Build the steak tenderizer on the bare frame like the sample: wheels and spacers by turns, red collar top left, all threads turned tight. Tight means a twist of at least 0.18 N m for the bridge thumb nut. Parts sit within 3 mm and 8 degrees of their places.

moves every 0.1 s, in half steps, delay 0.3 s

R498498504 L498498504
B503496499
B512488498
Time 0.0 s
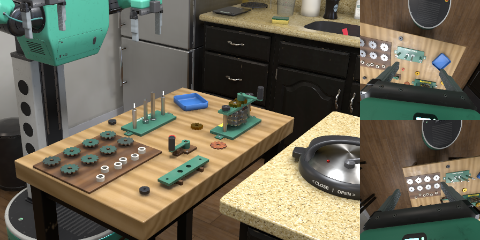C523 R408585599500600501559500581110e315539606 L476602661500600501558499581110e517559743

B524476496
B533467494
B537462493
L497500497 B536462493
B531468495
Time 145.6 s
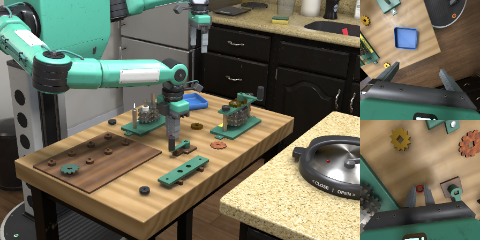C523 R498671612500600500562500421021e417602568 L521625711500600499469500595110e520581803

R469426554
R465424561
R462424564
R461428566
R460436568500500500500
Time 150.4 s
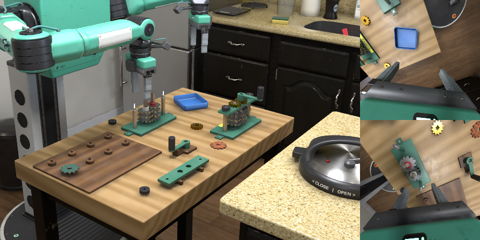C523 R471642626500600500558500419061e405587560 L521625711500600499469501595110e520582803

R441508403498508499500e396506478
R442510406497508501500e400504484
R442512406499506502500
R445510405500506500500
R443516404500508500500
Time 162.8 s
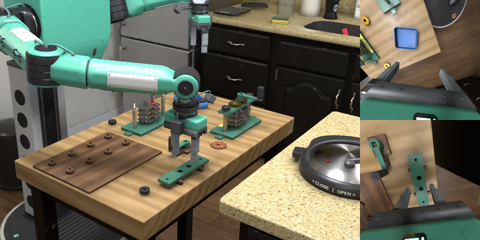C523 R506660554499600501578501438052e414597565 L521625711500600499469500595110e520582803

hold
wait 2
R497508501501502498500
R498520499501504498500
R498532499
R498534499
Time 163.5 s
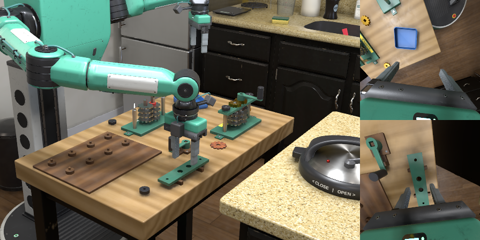C523 R506662554499600500579501438052e414598565 L521625711500600499469501595110e520582803

R497526501
R497514501498500499500
R497506501
hold
hold
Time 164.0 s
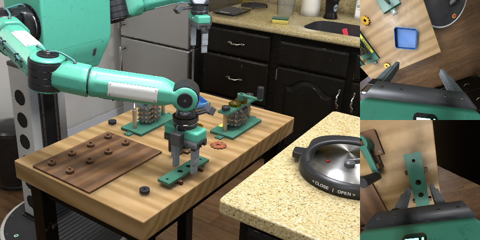C523 R506669554500600501577500437052e414602566 L521625711500600499469500595110e520582803

R497498501500500500477
hold
hold
hold
hold
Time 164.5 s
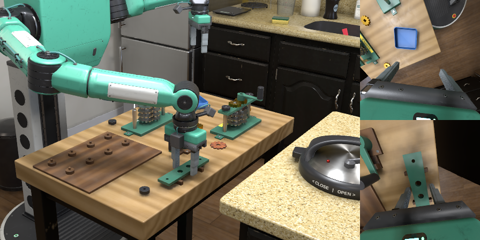C523 R506670554500600500577500437042e414602566 L521625711500600499469501595110e520582803

hold
R496482500
R496462505
R491440522
R484428543
R475430565
R469436583
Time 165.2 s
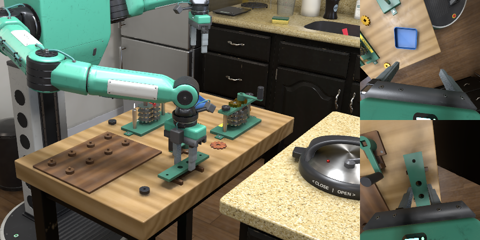C523 R506665555500600500577500437039e414600566 L521625711500600499469500595110e520582803

R465446594502498501500
R464450600
R464458600
R465460603
R465466604
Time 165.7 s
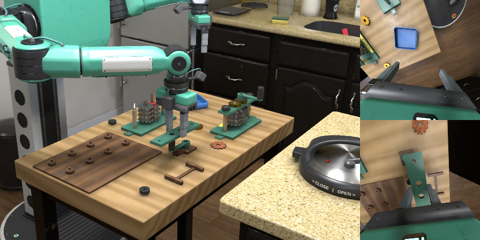C523 R500649574500600500578500437039e407592562 L521625711500600499469501595110e520582803

R465470604500498500500
R465472604e514482508
R464474606e522478514
R463478608
R464484606
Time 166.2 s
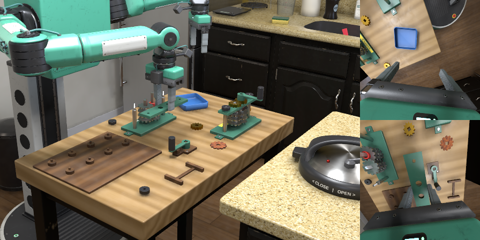C523 R491640601501600499578499438039e406588561 L521625711500600499469500595110e520582803

R464490606502498501500
R464498602
R471508583
R478516562
R485522535
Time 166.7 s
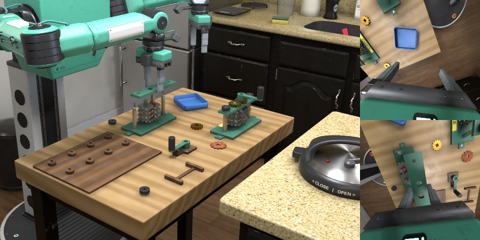C523 R482636629500600500579500438039e413584565 L521625711500600499469501595110e520583803

R493520512
R497514501
R498506499
hold
hold
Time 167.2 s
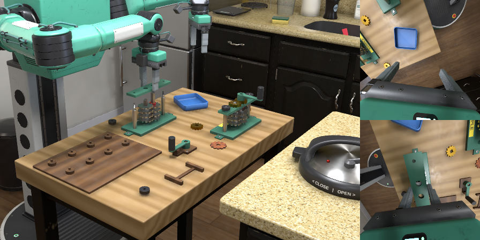C523 R479641640500600500579500438039e419586569 L521625711500600499469500595110e520583803

R496498500
hold
R496500498
R496506498
R496512498
R496516498
R496516498
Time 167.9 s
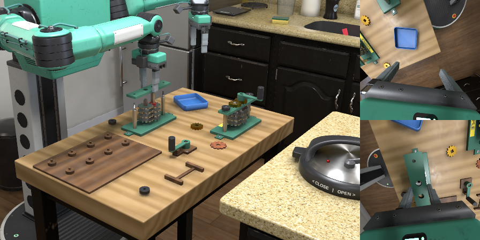C523 R478642640500600500579500439039e419586569 L521625711500600499469501595110e520583803

R496514500
R497512501
R497510501
R498508499
hold
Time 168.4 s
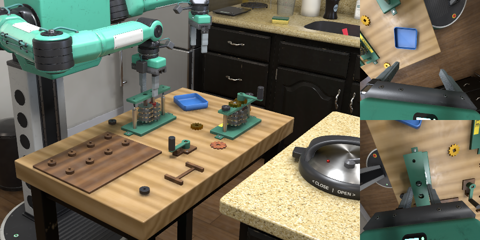C523 R478646640500600500579500439039e419589569 L521625711500600499469501595110e520583803

hold
hold
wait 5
R496502500
R496508498
R496512498
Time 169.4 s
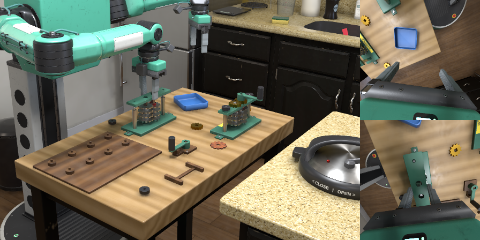C523 R478649640500600500579500439039e419590569 L521625711500600499469501595110e520583803

R498510499
R498506499
R498502499
hold
R497500501
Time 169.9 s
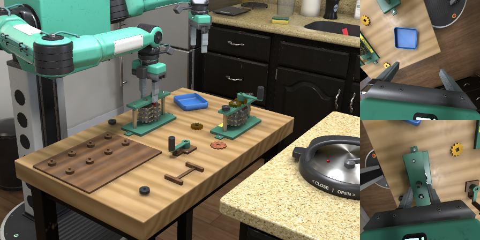C523 R478651640500600500579500439039e419591569 L521625711500600499469501595110e520583803

R496500500
hold
hold
R496498498
R498500499
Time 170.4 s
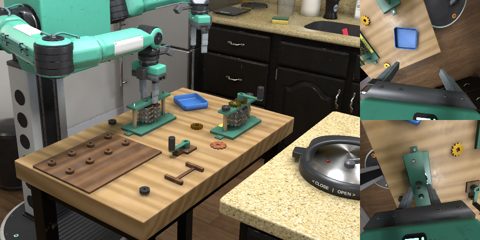C523 R478652640500600500579500439039e419592569 L521625711500600499469501595110e520583803

R497502501
R497504501
R497504501
R498502499
hold
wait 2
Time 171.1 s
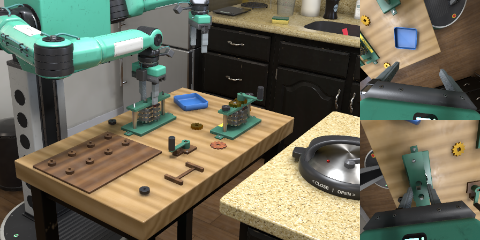C523 R478653640500600500579500439039e419593569 L521625711500600499469501595110e520583803

R496498500500500500513
hold
hold
R498498499
R498490499
R498474499
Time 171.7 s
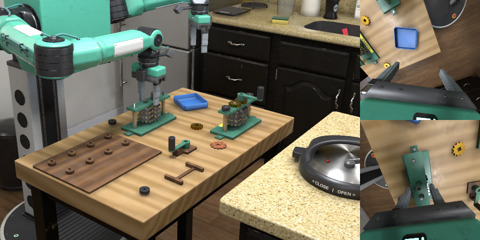C523 R478653640500600500579500439052e419593569 L521625711500600499469501595110e520583803

R494454500500498500500
R485440500500496500500
R472446499500490500500
R453466498500482500500
R434498498500474500500e467498480
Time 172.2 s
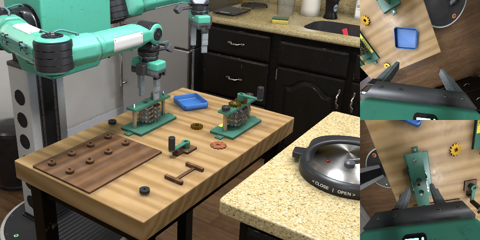C523 R478647640500600500579500439052e419590569 L521625711500600499469500595110e520583803

R418526498500466500500e459512474
R409548499500464500500e453524472
R409562499500464500500
R420566499500468500486
R437564500500476500500
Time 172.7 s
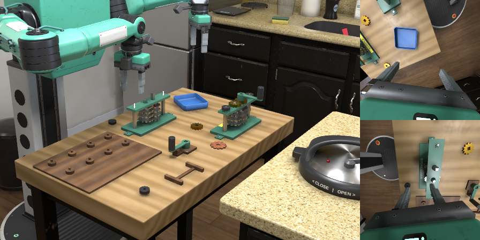C523 R462645640500600500591500458052e411587564 L521625711500600499469500595110e520582803

R461550501500484500500
R480534500
R492522499
R497512501
R498506499500500500500
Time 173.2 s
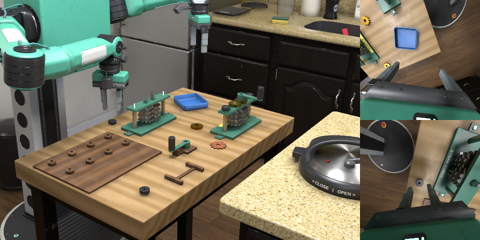C523 R447660640501600500598499480038e402597559 L521625711500600499469501595110e520583803

hold
hold
hold
R499510502500502500500
R499522502500504500500
R498532499
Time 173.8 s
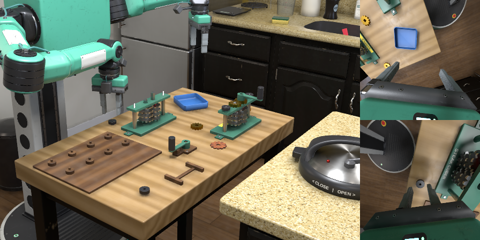C523 R446663639500600500598500480038e401599559 L521625711500600499469501595110e520583803

R498536499
R498528499
R498518499
hold
hold
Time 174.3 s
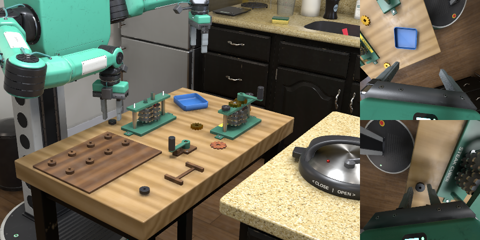C523 R446669640500600500598500478038e402603559 L521625711500600499469501595110e520583803

R497498501
R497498501500500500482
hold
hold
hold
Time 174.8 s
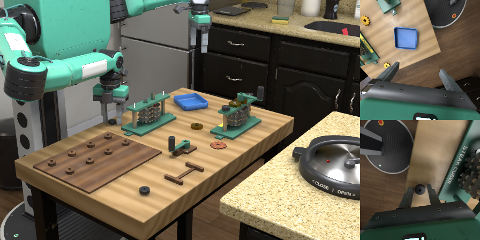C523 R446672640500600500598500478038e402605559 L521625711500600499469501595110e520583803

R498500499501500498493
R498500499501500498504
R496500500500500500500
hold
hold
R498500499
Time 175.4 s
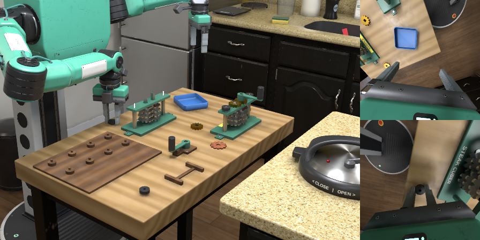C523 R447672640500600500598500478025e401605559 L521625711500600499469501595110e520583803

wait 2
R498484499
R498464499
R504438495500492500500
R511422489500482500500e496446494
R520422483500474500500e497442497
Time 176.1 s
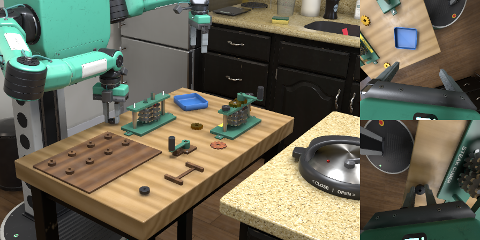C523 R446670640500600500598500478025e402604559 L521625711500600499469500595110e520583803

R526430479500468500500
R529442478500464500500
R530450476498462499500
R530458476498462499500
R530464476500462500500
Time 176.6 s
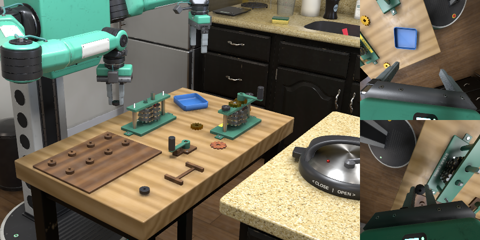C523 R452652636500600500600500499025e401592558 L521625711500600499469500595110e520582803

R532468476500462500500
R532472476498464499500
R529478478498464499500
R528484479500466500500
R523494481500472500500
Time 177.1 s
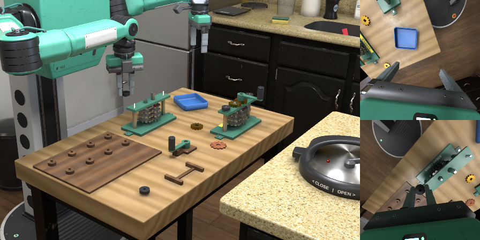C523 R461642629500600500594500533025e400587558 L521625711500600499469501595110e520582803

R514502487498478499500
R508510492499488497500
R502514496501496498500
R498514499
R497508501
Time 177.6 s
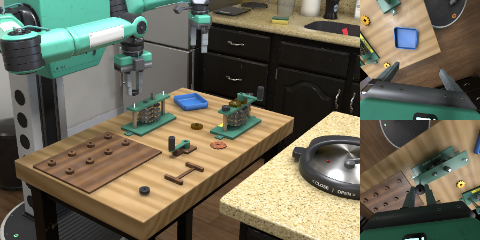C523 R467640625500600500583500556025e402586559 L521625711500600499469500595110e520582803

R497502501500500500500
hold
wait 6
R496506500
R495514502
R495516502
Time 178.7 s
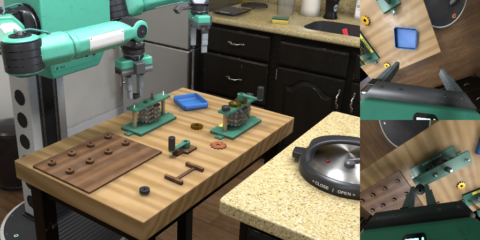C523 R467642625500600500582500557025e402588559 L521625711500600499469501595110e520582803

R495514502
R496510500
R496508500
R496508498
R496506498
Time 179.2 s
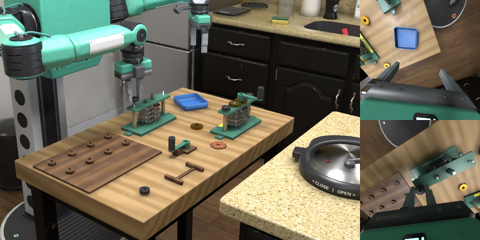C523 R467646625500600500582500557025e402590559 L521625711500600499469501595110e520582803

R498504499
hold
hold
hold
R497502501
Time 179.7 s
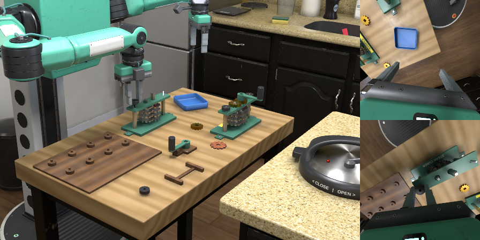C523 R467648625500600500582500557025e402591559 L521625711500600499469501595110e520582803

R497508501
R496512498
R496510498500504500500e500502500
R496504498500528500500e500498500
R496504498500558500500
R496504498500588500500
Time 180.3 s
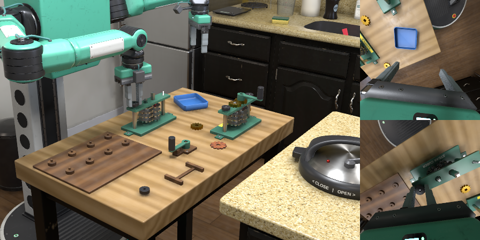C523 R467650625500600500582500557025e402592559 L521625711500600499469501595110e520582803

R496504498500606500500
R496504498502612501500e498500499
R496504498502616501500
R496504498500616500500
R496504498500616500500
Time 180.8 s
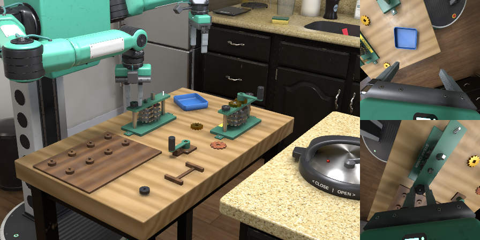C523 R467650625500600500600500493025e402592559 L521625711500600499469501595110e520582803

R496504500502616501500
R496504500502616501500e502502501
R496504500503616499500
R496504500503616499500
R496502500502616501500e500504500
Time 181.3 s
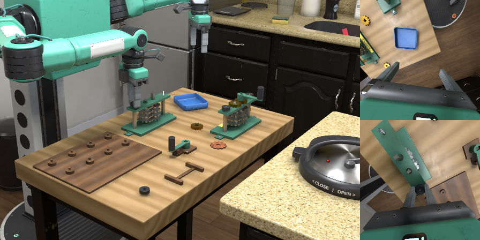C523 R467650625500600500544500410025e402591559 L521625711500600499469501595110e520583803

R496502500502614501500
R496502500502614501500
R497502501503616499500e500500500
R497502501503616499500
R497502501503616499500
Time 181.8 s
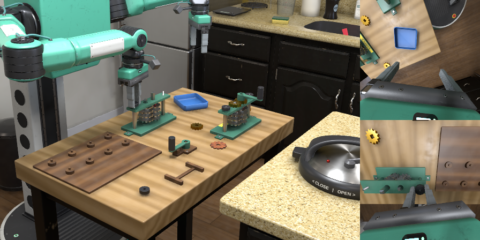C523 R467650625500600499445499416025e402591559 L521625711500600499469500595110e520582803

R497502501503616499500
R497502501503614499500e498502499
R497502501503598499500
R497502501503576499500
R497502501503546499500
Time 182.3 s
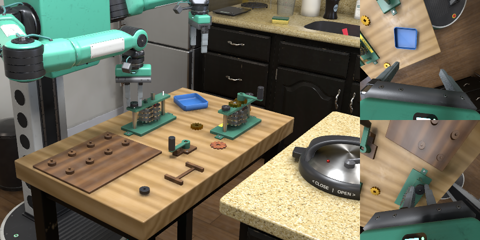C523 R467650625500600499400500505025e402591559 L521625711500600499469500595110e520582803

hold
hold
hold
R497502501501500498514
hold
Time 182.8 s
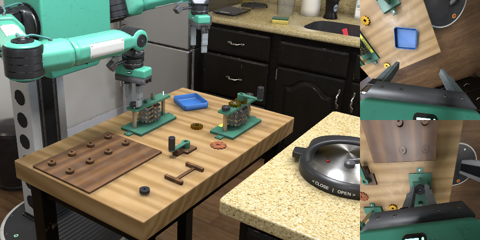C523 R467650625500600500413500549025e402591559 L521625711500600499469501595110e520582803

hold
hold
R498498499500484500500
R498498499500456500500
R497498501500428500500
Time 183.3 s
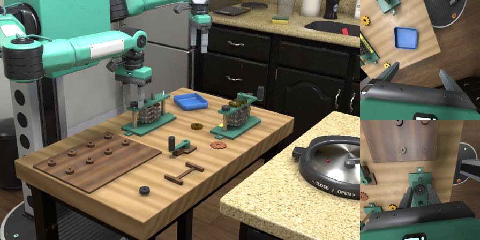C523 R467650625500600500413500549039e402592559 L521625711500600499469500595110e520582803

R496498500500404500500e500496500 Le502500496
R496498500498392499500
R498498499498386499500
R498498499500386500500
R498500499500386500500
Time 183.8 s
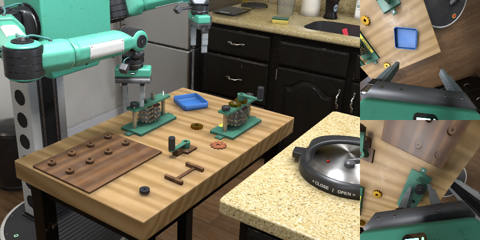C523 R467650625500600500400500494039e402591559 L521625711500600499469501595110e520582803

R498500499498386499500e502500501
R497498501498388499500
R497498501500386500500
R496500500500386500500
R496498498501386498500e499496502
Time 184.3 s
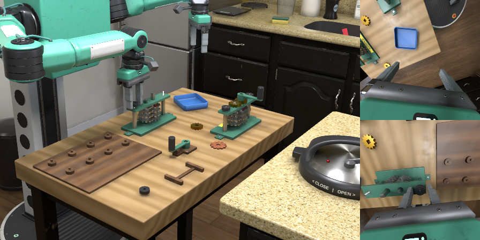C523 R467650625500600500454500411039e402592559 L521625711500600499469501595110e520582803

R498498499501386498500
R498498499498384499500
R498498499498384499500
R496500500498386499500
R496500500500386500500e500498500
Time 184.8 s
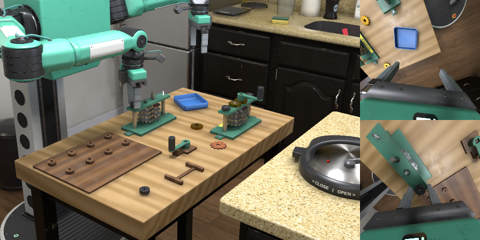C523 R467650625500600500553500415039e402591559 L521625711500600499469501595110e520583803

R497498501500386500500
R498498499500386500500
R498500499498386499500
R498498499498386499500
R497498501498386499500e502498501
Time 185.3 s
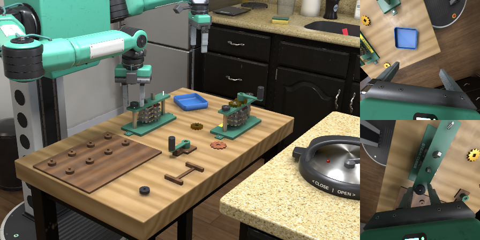C523 R467650625500600500600500503039e402591559 L521625711500600499469500595110e520582803

R496498500500384500500
R496498498500386500500
R498500499498388499500
R498498499498394499500
R497498501500412500500e500496500
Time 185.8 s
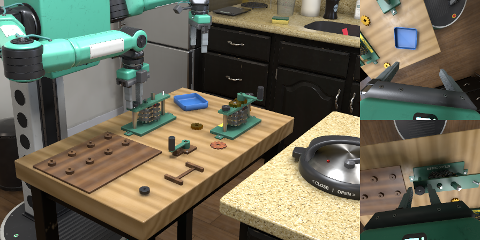C523 R467650625500600500548500587039e402591559 L521625711500600499469501595110e520582803

R498498499500438500500
R498498499500472500500
hold
R496500500
R496500500498500499481
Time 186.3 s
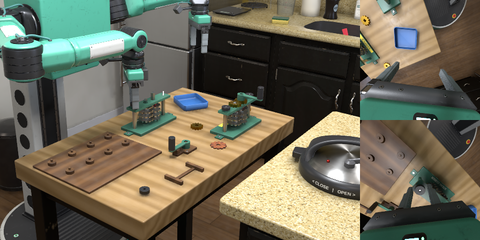C523 R467650625500600500474500597039e402591559 L521625711500600499469501595110e520582803

hold
R498498499500500500500
hold
R497498501500516500500
R497498501500544500493
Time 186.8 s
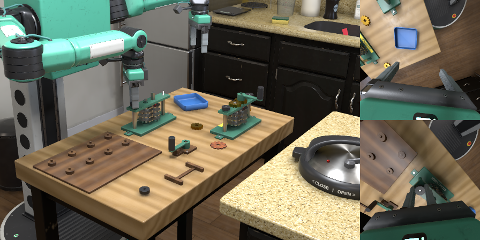C523 R467650625500600500473500596025e402591559 L521625711500600499469501595110e520582803

R497498501502574501504
R497498501503596499500
R498498499503610499500e498500499
R498498499503614499500
R498498499503614499500
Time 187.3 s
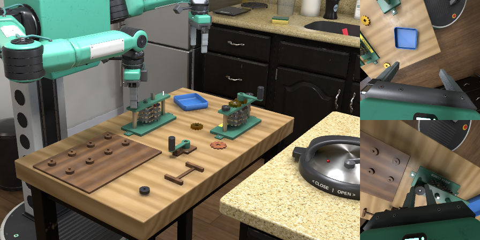C523 R467650625500600500511500599025e402592559 L521625711500600499469500595110e520582803

R498498499503614499500e500500500 Le502504496
R498498499503616499500
R498498499503614499500
R498498499503614499500
R498498499501614498500
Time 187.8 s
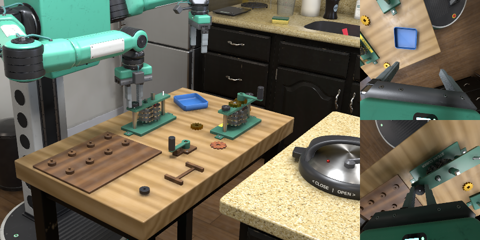C523 R467650625500600500591501542025e402591559 L521625711500600499469500595110e520582803

R498498499501614498500e500498500
R498498499501616498500 Le503506497
R496498498501614498500
R496498500503614499500e496500498
R496498500503612499500
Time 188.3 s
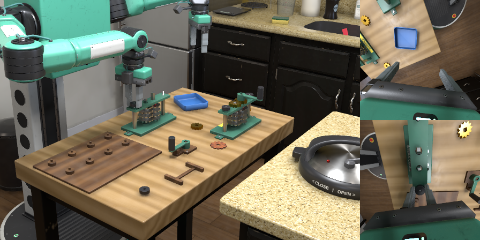C523 R467650625500600500582500443025e402592559 L521625711500600499469501595110e520581803

R496498500501614498500
R496498500502614501500
R496498500502614501500e500498500 Le502502496
R496498500502616501500
R497498501503616499500
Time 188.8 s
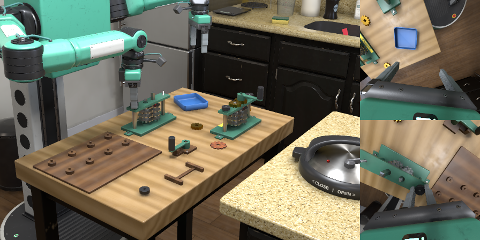C523 R467650625500600500493500400025e402592559 L521625711500600499469500595110e520582803

R497496501503614499500
R497496501503614499500
R497496501503614499500e498496499
R497496501503612499500
R497496501503606499500
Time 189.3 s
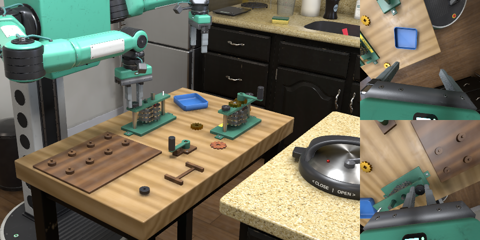C523 R467650625500600499410499456025e402592559 L521625711500600499469501595110e520582803

R497496501503588499500
R497496501501562498500
R497496501501528498500
hold
hold
